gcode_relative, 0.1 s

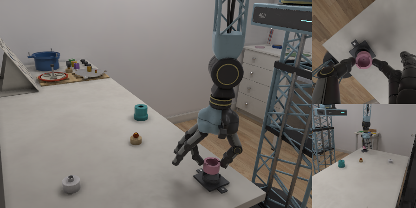R 506 211 77, 1 -1 -100, 88 -48 1, 46, tips 0 -36 176, 30 106 170, 0 33 178, -30 106 170. Base. Camera 925 796 539, -34 -86 -38, -93 36 3

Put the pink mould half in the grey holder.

G91 G1 X-0.5 Y0.4 Z-0.6 A0.0 B0.0 C0.0 S30.1
